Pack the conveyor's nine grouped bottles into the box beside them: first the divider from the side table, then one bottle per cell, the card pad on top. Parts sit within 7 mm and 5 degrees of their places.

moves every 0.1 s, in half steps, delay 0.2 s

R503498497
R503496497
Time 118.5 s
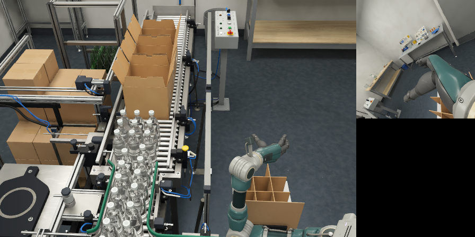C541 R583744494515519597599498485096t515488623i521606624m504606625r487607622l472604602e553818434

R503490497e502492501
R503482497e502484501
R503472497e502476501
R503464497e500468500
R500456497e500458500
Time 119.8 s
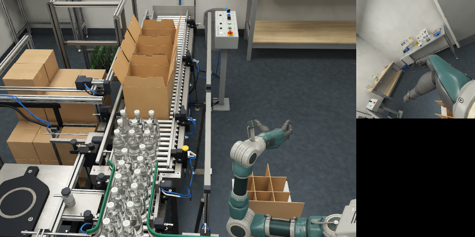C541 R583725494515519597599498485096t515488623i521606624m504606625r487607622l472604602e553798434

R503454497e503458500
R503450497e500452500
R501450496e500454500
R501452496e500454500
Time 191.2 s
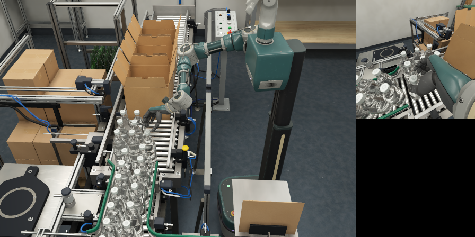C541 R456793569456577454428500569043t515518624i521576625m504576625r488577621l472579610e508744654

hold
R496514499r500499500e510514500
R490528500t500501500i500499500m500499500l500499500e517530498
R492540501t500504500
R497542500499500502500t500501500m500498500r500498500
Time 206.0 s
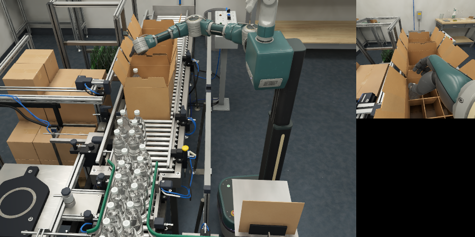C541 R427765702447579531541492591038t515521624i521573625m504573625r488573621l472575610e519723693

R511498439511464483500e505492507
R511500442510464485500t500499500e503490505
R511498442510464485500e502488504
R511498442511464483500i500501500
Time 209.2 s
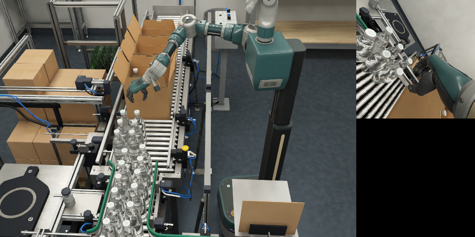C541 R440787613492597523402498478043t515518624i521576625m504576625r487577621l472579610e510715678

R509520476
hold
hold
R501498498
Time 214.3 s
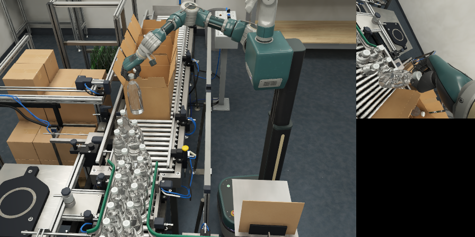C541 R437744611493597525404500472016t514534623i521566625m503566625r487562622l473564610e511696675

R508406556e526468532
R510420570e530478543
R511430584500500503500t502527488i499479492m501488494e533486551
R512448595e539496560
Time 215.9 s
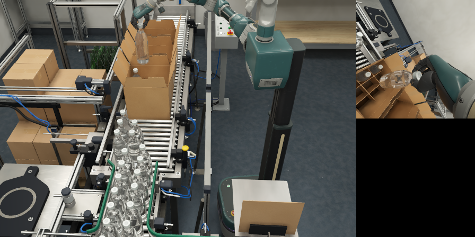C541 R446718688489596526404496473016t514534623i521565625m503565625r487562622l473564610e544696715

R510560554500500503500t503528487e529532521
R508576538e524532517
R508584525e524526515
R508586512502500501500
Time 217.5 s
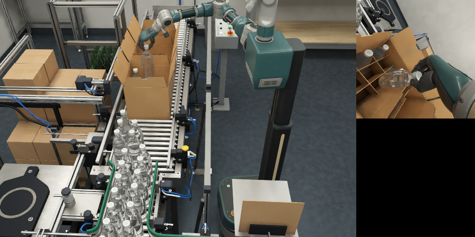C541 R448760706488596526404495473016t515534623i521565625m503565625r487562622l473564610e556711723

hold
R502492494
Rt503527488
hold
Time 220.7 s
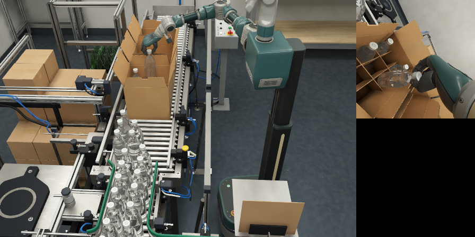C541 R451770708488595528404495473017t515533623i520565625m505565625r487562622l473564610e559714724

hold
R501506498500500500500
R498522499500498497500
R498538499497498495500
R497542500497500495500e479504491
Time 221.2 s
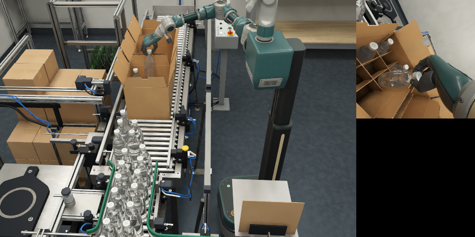C541 R451770708488595528404495473017t515533623i520565625m505565625r487562622l473564610e559714724

R500548500497500495500e478506492
R501552498e478506492
R505560497500500497500
R507564495
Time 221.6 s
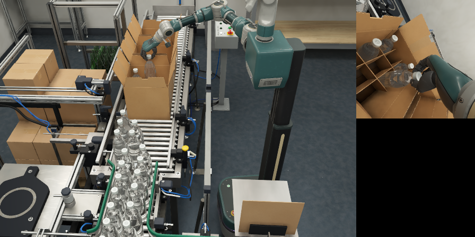C541 R449780709492596525404499472017t515533623i520565625m505565625r487562622l473564610e555715723

R508566496
R508560496
R507542495
R507528495
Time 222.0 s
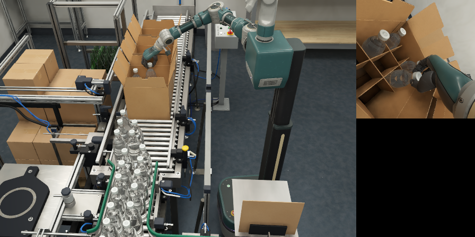C541 R450793709493597525404500472017t515533623i520565625m505565625r487562622l473564610e552718721

R505516497
R505512497
R500504497t503529487i500480493
R497502497
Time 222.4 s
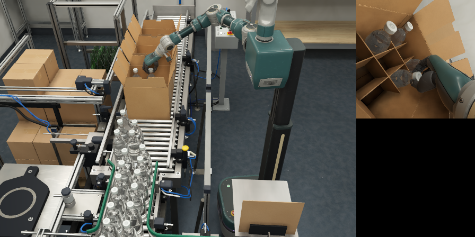C541 R450803709493597525404500472017t515533624i520565625m505565624r487562622l473564610e550720720

R493502499
R494508501t502523491i499485495m500491496
R497508500t501508498i500495499m500497499
R501506498t501500500i500501500m500501500r500501500l500501500
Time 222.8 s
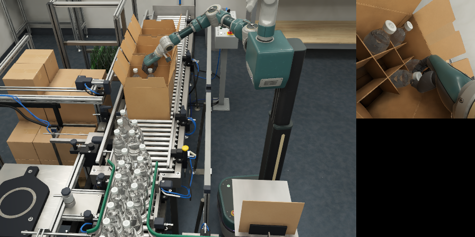C541 R449803709493597525404500472017t514533623i521564625m505565624r487562622l473564610e549721720

Rt501499500i500502500m500502500r500502500l500502500
Rt501500500i500503500m500502500r500503500l500503500
Rt500499499i500503500m500503500r500503500l500503500
Rt500494499i500506500m500506500r500507500l500507500
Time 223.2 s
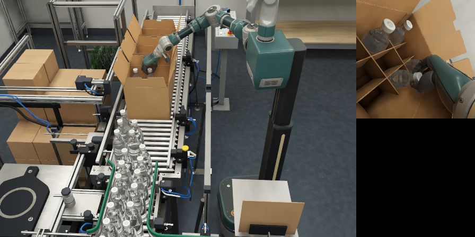C541 R448804709493597525404500472021t514530624i521565625m504566624r487562622l473564610e548721719

Rt501492500m500505501r500508500l500509500
Rt501492501
Rt501496501
Rt500500501
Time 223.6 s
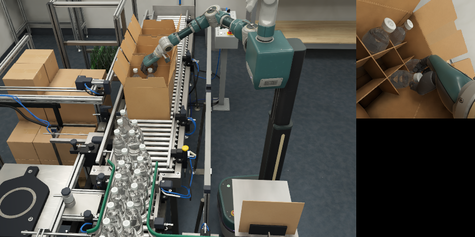C541 R448804709493597525404500472032t514524623i521571625m504571625r487569622l473572610e548721719

Rt500502500i500500501
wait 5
R503500497
hold
hold
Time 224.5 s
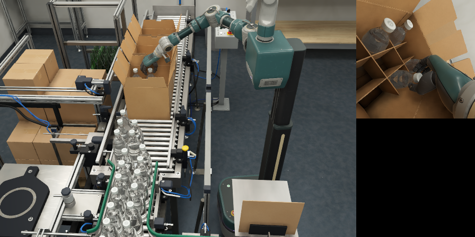C541 R448804709493597525404500472035t515522624i521572626m504572625r487572622l473575610e548721719

hold
R504480498
R503456497
R503424497e517474511
R503404497e520468511
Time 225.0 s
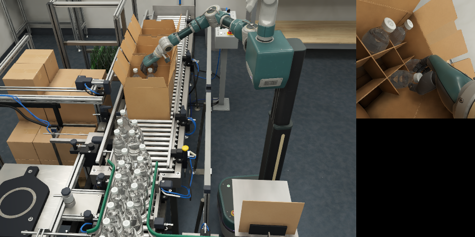C541 R448803709493597525404500472035t515522624i521572626m504572625r487572622l473575610e548721719

R503386497
R501382493t500499500m500501500r500501500
R498388475498500499500
R497400451t500499500i500501500r500501500
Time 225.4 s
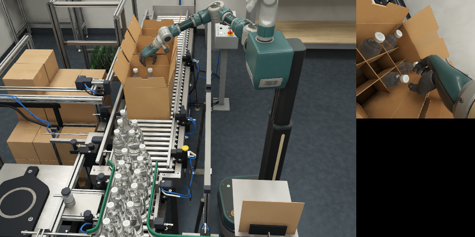C541 R448785709493597525404500472035t515522624i521572626m504572625r487572622l473575610e552715722

R494430420498500496500
R493462396498500493500t500499500i500502500m500501500r500501500l500501499e455476476
R491486382498500493500
R491496379498502493500t500498500m500502500r500502500l500502500
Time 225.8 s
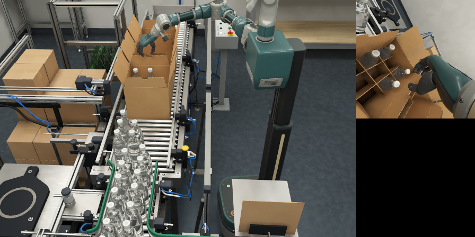C541 R447766701494597524404500472037t515521624i521573626m504573625r487573622l473575610e552712721

R492502380497502495500
R492502380495502493500t500498500i500501500l500502500
R494502381497500495500r500501500e437492451
R492502380497500495500i500502500m500501500r500501500e438490446
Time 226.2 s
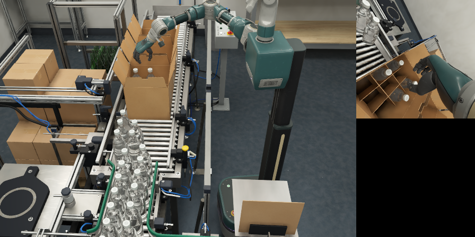C541 R445765677498598522404505473040t515519624i521574626m504575625r487575622l473577609e540708715

R492506380497500495500t500499500e439488439
R493514383495502493500
R493520383497502495500
R493528386497500495500
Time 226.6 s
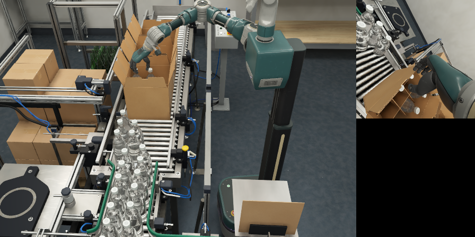C541 R443766653503598520404508473043t515518624i521576626m504576625r487576622l473578609e528706704

R492536387497500495500
R492544390495502493500e449520420
R494546391495502493500e453520415
R494546391497500495500e459524412
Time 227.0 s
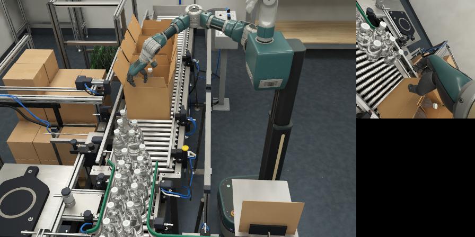C541 R441771630507598517404512474044t515518624i521576626m504576625r487576622l473578609e516708689

R495550392497500495500e462534407
R494548394497500495500e468534407
R495550402
R497550412498500499500
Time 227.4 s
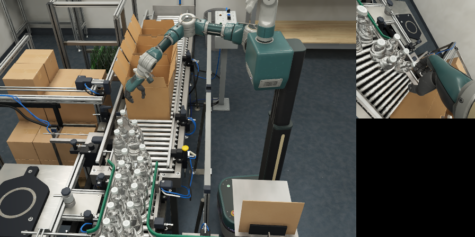C541 R439781608513598514405516474044t515518624i521576626m504576625r487576622l473578609e507713671

R499542432
R498530452
R499516476
R502506491
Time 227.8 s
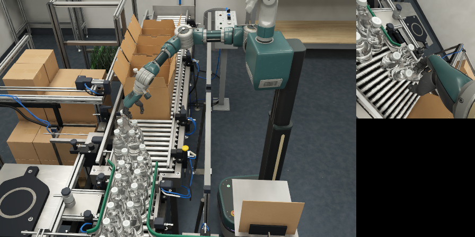C541 R438791590515598513405518474044t515518624i521576626m504576625r487576622l473578609e504720655

hold
hold
hold
R499512504i500499500
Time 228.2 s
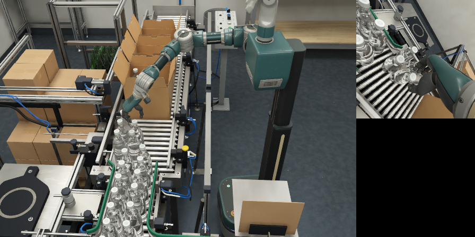C541 R438793587515598513405518474044t515518624i521576626m504576625r487576622l473578609e504722652

R495526512502502501500t500502500i500498500m500499500r500499500l500499500
R494538513t500501500
R496538507t500503500i500497500m500497500r500497500l500497500
R502536501t500504500i500497500m500499500l500497500
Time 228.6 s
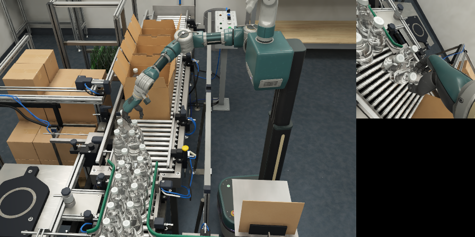C541 R437796588515598513405518474043t515518624i521576626m504576625r487576622l473578609e504723652

R503528500t501510498i500494498m500497499e502512491
R503514500t500502500i500498500m500499500r500499500
Rt500498500i500501500
hold
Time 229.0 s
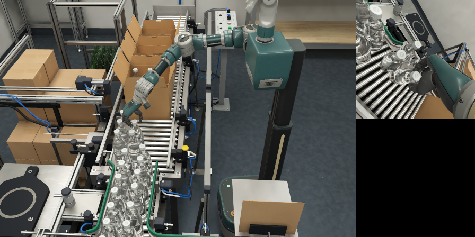C541 R436803589514598513405517475037t515521624i521572626m504574625r487574622l473575609e504727651

R504500498t500504500m500495500r500495500l500494500
Rt500511500m500489500r500489500l500489500
Rm500488500r500488500l500488500
Rt500502500i500496500m500499500r500496500l500497500
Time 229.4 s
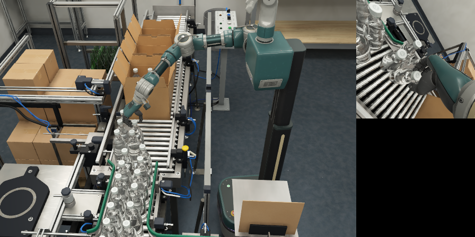C541 R436804590514598513405517475034t515523624i521572625m504572625r487572622l473574609e504727650

Rt501510496i500490498m500499498l500501500
Rt503524490i500483496m500495496
Rt504532485i500480494m500491496
Rt503525489i499483495m500493497
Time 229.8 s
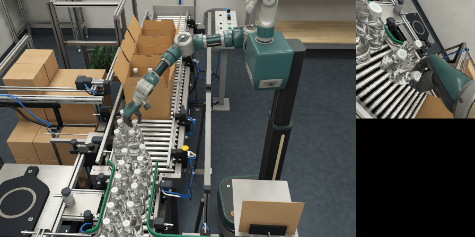C541 R436804589514598513405517475022t515531624i521570625m504566625r487563622l472565609e504727650

Rt502528488i499479494m501491497r500498500l500497500
Rt503530486i498477493m501490497
Rt503531485m501489496r500497500l500497500
Rt503532485i499477492
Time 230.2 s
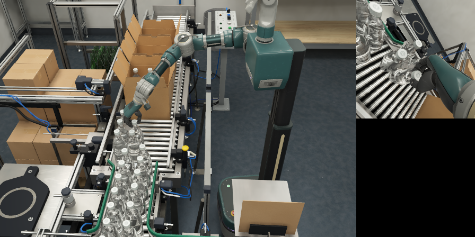C541 R436804589514598513405517475018t516534623i521569625m504565624r487564622l472565609e504727651

hold
hold
hold
hold
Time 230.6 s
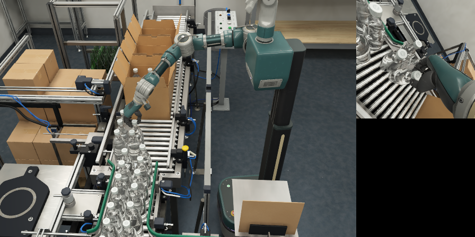C541 R436804589514598513405517475018t516534623i521568625m504564625r487561622l472563609e504727651

R504496498
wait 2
R504490498
R504484498
R501472498
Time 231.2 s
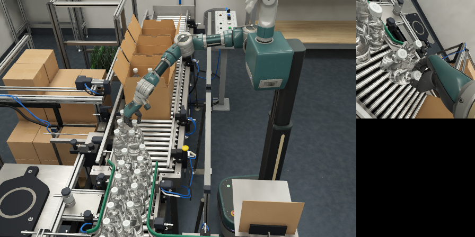C541 R436804589514598513405517475018t516534623i522568625m504564625r487561622l472562609e504727651

R501456498500498500500
R501436498
R503422497500496500500t502529486i497476492
R501402496e498454506
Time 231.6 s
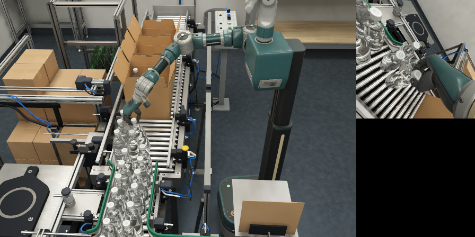C541 R436799590514598513405517474016t516535623i523568625m504565625r487561622l472562609e504725652

R501390498500496500500
R501380498
R503380500501496498500e503444503
R501376498501496498500t503528487i499477492m501489496e506442499
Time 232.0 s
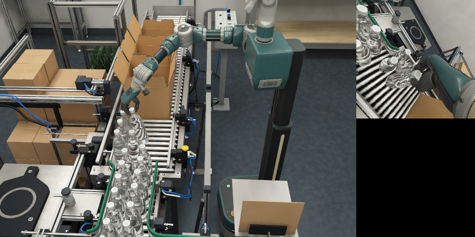C541 R436781590513598513405516472016t515535623i521568626m504565625r487561622l472562609e504716655

R503376500500496500500e506444499
R505376504500496500500t502527487e507450501
R507378511501496498500e510448500
R508382519501496498500t502526488e512450505
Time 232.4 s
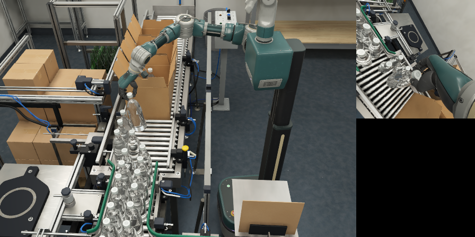C541 R436757590513598513406516469016t516535623i521568626m504565625r487561622l472562609e505705657

R510388529500494500500e513454513
R513396541500494500500e517462527
R517404555500494500500e518464535
R522416567501494498500e522472546
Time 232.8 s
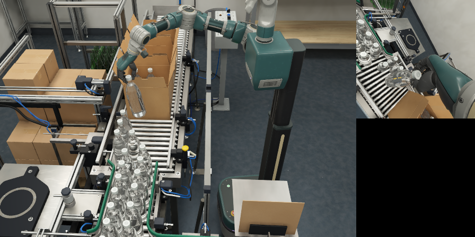C541 R437735595512598514407516466017t515535623i521568626m504565625r487561622l472562609e507694660

R526430578501492498500t502525489i499478492m501490496e526478557
R529446588501492498500e529488568
R529456597500492500500e533496576
R531468603500494500500e536504579
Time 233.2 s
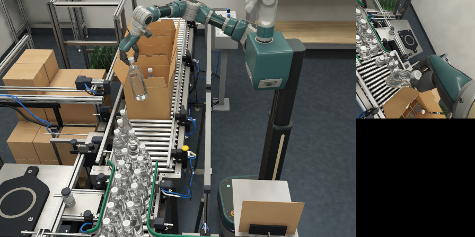C541 R441722607511598514409516462017t515535623i522568626m504565625r487561622l472562609e512688671

R532478606500494500500e542508578
R533486608501492498500e544512575
R533488608501492498500e547516572
R535490609501492498500e551520570
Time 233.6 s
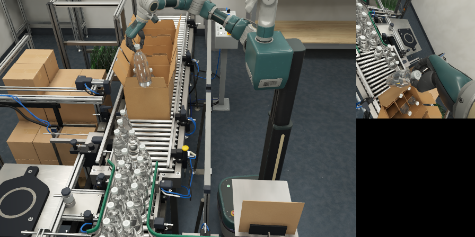C541 R447716631510599514411515457017t515534623i522568625m504565625r487561622l472562609e520688688

R535492609500494500500e552524566
R534492610500494500500e550526559
R534492610501494498500e552522553
R532494609501492498500e550520546
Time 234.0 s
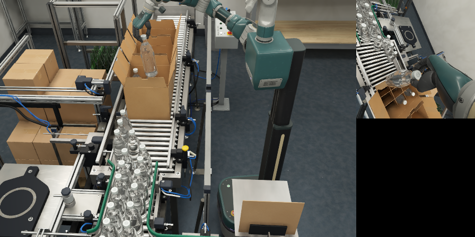C541 R454715654508599515413514452017t515535623i522568625m504565625r487561622l472562609e531692703

R533496608500492500500e554522544
R533502605500494500500e551524539
R532510599503494500500e547524534
R529522588503494500500t503526488i497478492e540522527
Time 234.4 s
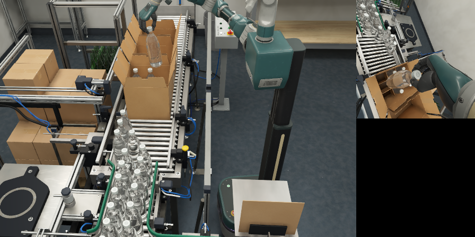C541 R459716675508599515416514448017t515535623i522568625m504565625r487561622l472562609e542697714

R526534578501494498500
R522548565
R518562551500498500500
R513576534t503527488m501490496
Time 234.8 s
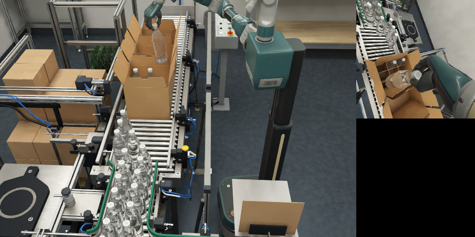C541 R465723696507599516418515444017t516535623i520568625m504564625r487561622l472562609e552702720

R512582523500498500500
R510584510
R507582504
R506574499
